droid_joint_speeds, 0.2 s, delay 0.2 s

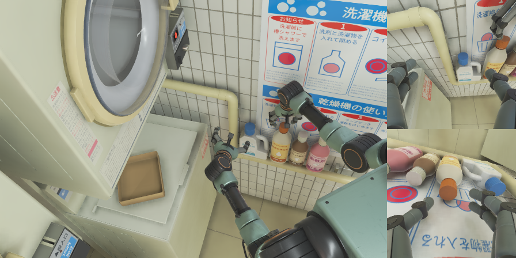R joints 34 -11 56 -15 -82 -54, 623 -161 933, 16 -9 -98, 50 87 0, 55, tips 0 -37 145, 12 35 146, -12 35 146. L joints 11 -4 80 43 -49 18, 630 76 984, 66 -57 -50, -72 -66 -21, 109, tips 0 63 145, 12 -62 147, -12 -62 147. Torso joints 884. Camera -39 409 2141, 55 -16 -82, -43 -90 -12

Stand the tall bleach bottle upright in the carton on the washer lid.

[-0.06, 0.03, -0.23, -0.12, 0.45, 0.03, 0.56, 0.000, 0.000, 0.000, 0.000, 0.000, 0.000, 0.000, 0.000, 0.000, 0.00, 0.00, -0.01, 0.00, 0.00, 0.00, 0.14, 0.000, 0.000, 0.000, 0.000, 0.000, 0.000, 0.000, 0.000, 0.000, 0.000]
